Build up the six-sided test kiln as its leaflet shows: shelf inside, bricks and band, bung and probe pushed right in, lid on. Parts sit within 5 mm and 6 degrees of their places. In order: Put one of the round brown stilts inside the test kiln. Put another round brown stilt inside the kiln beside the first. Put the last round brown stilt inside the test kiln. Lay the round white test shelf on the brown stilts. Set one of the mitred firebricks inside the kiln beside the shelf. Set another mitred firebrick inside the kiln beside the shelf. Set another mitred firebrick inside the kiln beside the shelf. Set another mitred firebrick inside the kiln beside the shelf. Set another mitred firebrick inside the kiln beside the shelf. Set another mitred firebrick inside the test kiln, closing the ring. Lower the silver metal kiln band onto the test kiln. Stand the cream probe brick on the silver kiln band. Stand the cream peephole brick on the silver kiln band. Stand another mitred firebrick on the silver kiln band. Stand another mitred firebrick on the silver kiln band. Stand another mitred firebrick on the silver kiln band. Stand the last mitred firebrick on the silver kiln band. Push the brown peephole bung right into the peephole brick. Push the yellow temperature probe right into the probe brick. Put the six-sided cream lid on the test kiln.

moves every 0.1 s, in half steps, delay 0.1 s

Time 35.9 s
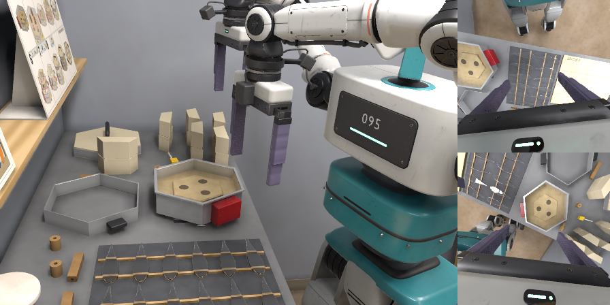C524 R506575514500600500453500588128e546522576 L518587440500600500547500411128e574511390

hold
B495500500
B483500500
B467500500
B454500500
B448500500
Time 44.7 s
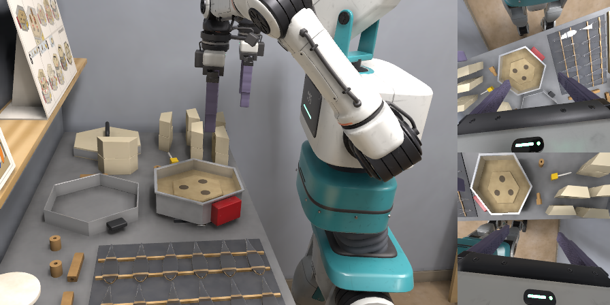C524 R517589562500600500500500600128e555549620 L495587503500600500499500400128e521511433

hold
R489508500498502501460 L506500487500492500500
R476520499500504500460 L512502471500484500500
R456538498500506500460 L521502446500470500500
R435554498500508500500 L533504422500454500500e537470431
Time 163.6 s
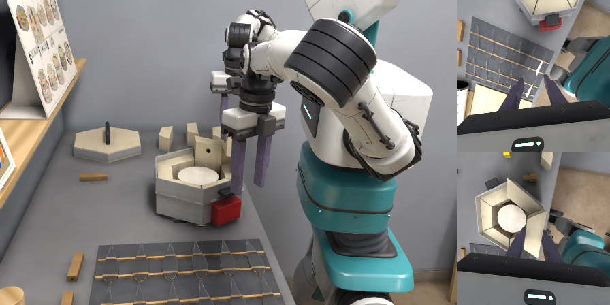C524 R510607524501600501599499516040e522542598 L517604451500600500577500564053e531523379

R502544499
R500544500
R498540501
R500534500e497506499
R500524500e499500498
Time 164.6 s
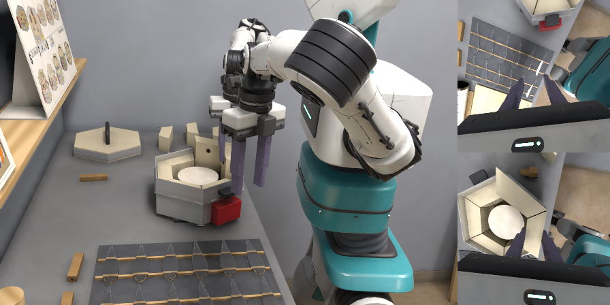C524 R510622524500600500599500516040e520547598 L517604451500600500577500564053e531523379

hold
R500502500500500500510
R500502500500500500508
hold
R500500500
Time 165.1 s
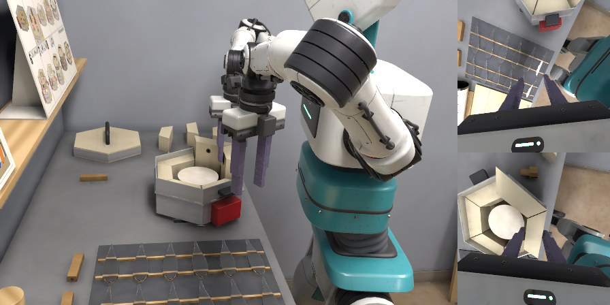C524 R510622524500600500599500516049e520548598 L517604451500600500577500564053e531523379

R500498500
R500488500
R499472503
R497448510
R497434525500500500511
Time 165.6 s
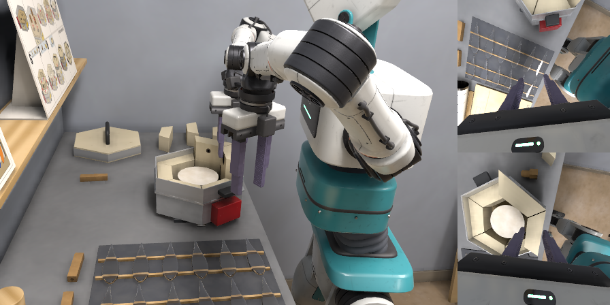C524 R509615525500600500599500517048e521545599 L517604451500600500577500564053e531523379

R493452563
R489480597
R488504615e589538572
R487518617502502499500
R487524617
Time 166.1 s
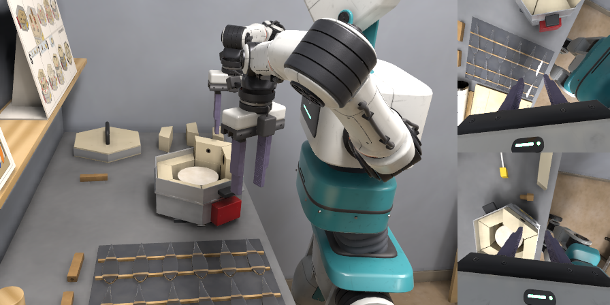C524 R506610550500600499599500516059e542552616 L517604452500600500577500564053e531523379

R488526619
R486526620
R487530617
R488546608502502499500
R491564594
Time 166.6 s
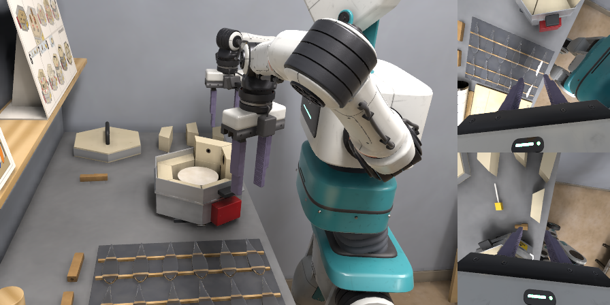C524 R503619581500600499599500515059e564564623 L517604451500600500577500564053e531523379

R493576568
R495578541
R499560518
R500536504
R498518501
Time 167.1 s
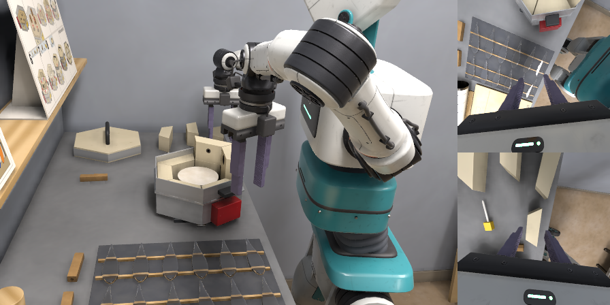C524 R502636591500600500599500515059e569567624 L517604451500600500577500564053e531523379

R500506500
hold
hold
R498510501500496500500
R496524500500494500500
R497538499500496500500
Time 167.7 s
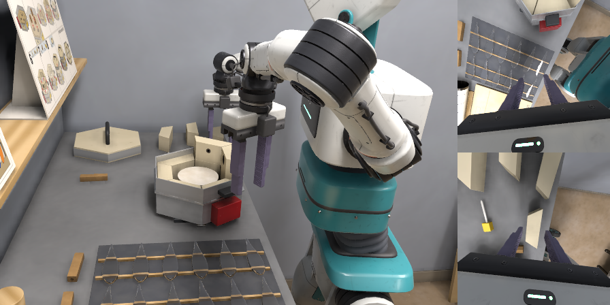C524 R502638591500600500599500517059e569567624 L517604451500600500577500564053e531523379

R500544500500498500500
R500536500
R500524500
R498512501
hold
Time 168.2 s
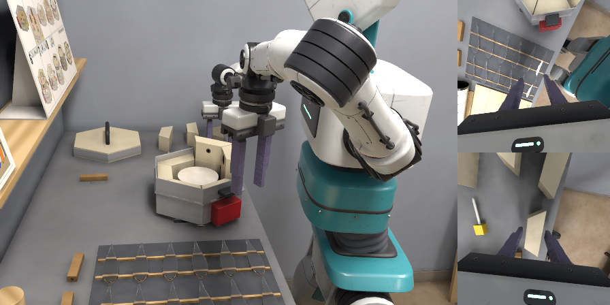C524 R501647591500600500598500518059e568568624 L517604451500600500577500564053e531523379

R500500500
R500500500500498500460
R500500500500500500460
R500500500500500500460
R500500500500500500460
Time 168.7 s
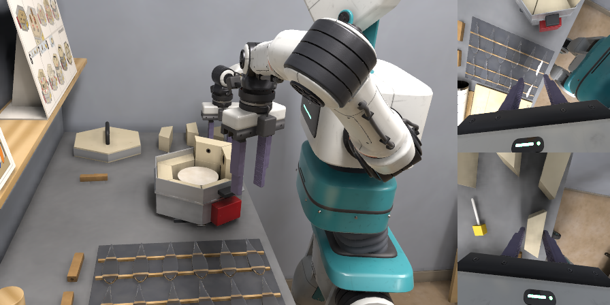C524 R501647591500600500598500518040e568568624 L517604451500600500577500564053e531523379

R500500500500500500490
R500500500500500500490
R500500500500500500490
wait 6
R500486500
R500468500
R500438500
R499410498
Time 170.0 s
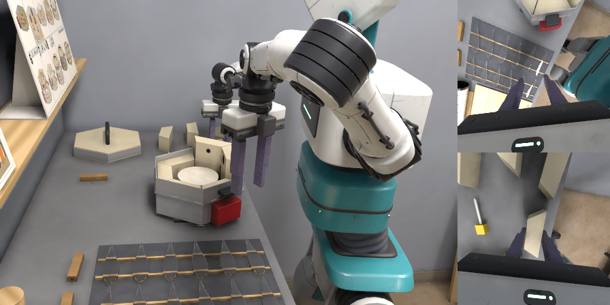C524 R501642591500600500598500518040e569567624 L517604451500600500577500564053e531523379

R499390496
R500380489500502500500
R501384465500512500500
R501400437501522497500e449464490
R499432408501532497500e434456486
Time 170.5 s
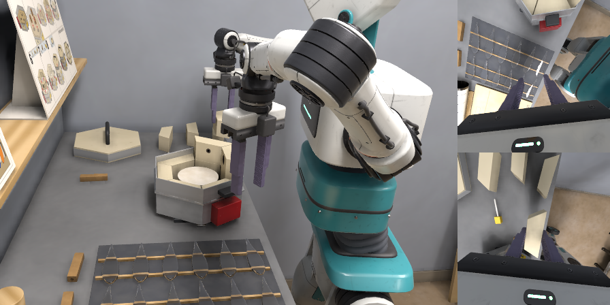C524 R501612586500600500599500512040e562562623 L517604452500600500577500564053e531522379

R499460386500540500500e426454478
R499478375500542500500e419454470
R500482371498544501500e415450461
R502486370498544501500e413448449
R500486371498544501500e413446438
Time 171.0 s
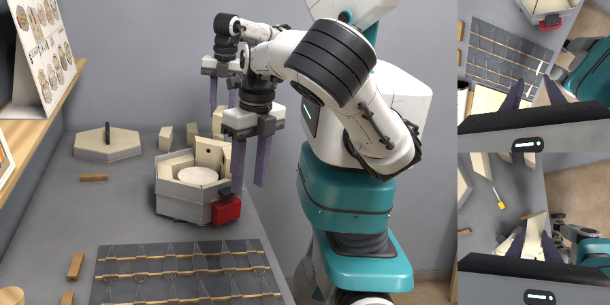C524 R502603554500600501597500474040e539548613 L517604451500600500577500564053e531523379

R502488370498544501500e414446425
R502488370496544501500e423446417
R499486369496544501500e430448405
R500488373498544501500e437452398
R499500386498538501500e449464404
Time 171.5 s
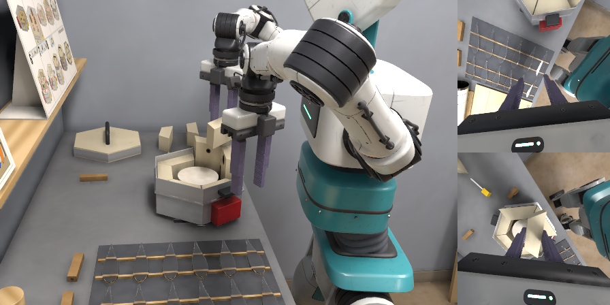C524 R502599519500600501578501437040e518534588 L517604451500600500577500564053e531523379

R499512408496532501500e462480422
R499522444496520501500e478494455
R499526477e489504483
R500518494
hold
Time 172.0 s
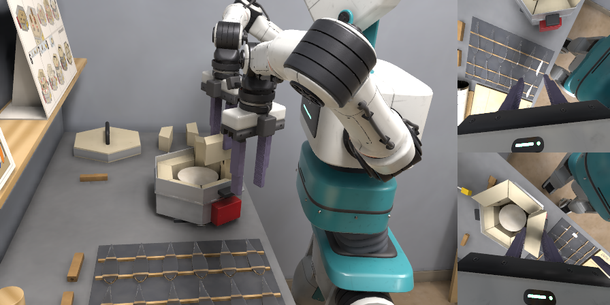C524 R502604503500600500564501423040e512531577 L517604451500600500577500564053e531523379

hold
hold
R499510503501500497500
R499522503
R500532500
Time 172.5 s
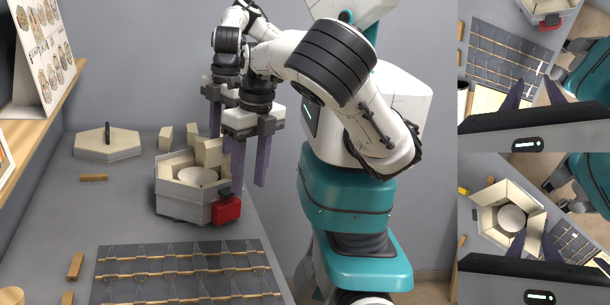C524 R502607503501600501564500423040e512533577 L517604451500600500577500564053e531523379

R500540500
R500544500
R500544500
R500540500
R500534500
